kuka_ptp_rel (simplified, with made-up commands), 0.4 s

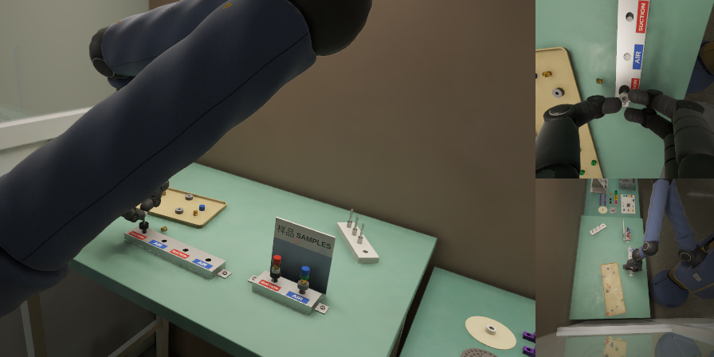R joints 5 129 5 133 -67 34 7, 466 -485 62, 1 0 -100, -69 72 -1, 5, tips 0 -16 158, 15 14 161, -15 10 159. Torso joints 433. Base. Camera -394 -479 501, 88 -30 -37, -28 -95 9

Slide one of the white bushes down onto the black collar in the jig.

PTP_REL {A1 -0.68, A2 -0.83, A3 -0.47, A4 0.68, A5 0.42, A6 -1.62, A7 0.53}
GRIP(1.7)
